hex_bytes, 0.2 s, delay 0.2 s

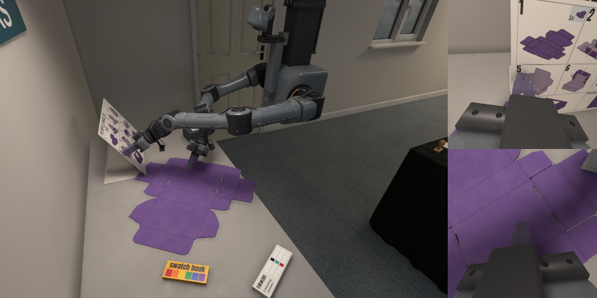R -153 709 919, -38 77 -52, -80 0 60, 0. L -432 614 902, -83 54 -11, -13 0 99, 0. Base. Camera 760, 1 55 84, 100 -2 0

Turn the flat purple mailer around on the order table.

79B7FA888800800800FFF800800800800800800F25800800800
